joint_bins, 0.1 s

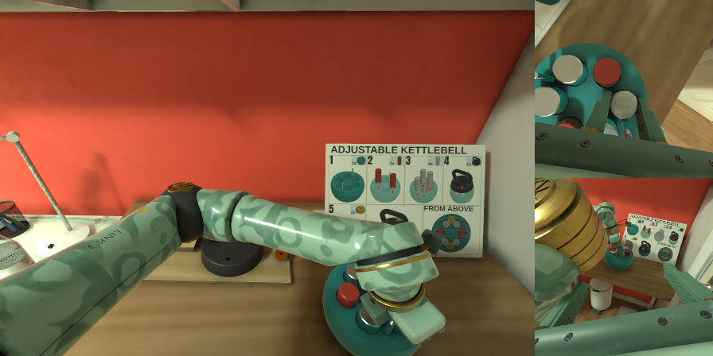R joints -42 -2 112 138 -63 121 -114, 108 -346 282, 80 57 -19, 59 -72 35, 110. L joints 91 9 -85 106 -147 95 20, 461 -95 106, 29 -32 -90, -75 -66 0, 35. Torso joints 244. Base. Head 22 31. Camera 191 34 501, 79 32 -52, 37 -93 0

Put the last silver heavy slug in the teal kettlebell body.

128 128 128 128 128 128 128 255 128 128 128 128 127 128 128 105 128 128 128 128 128 128
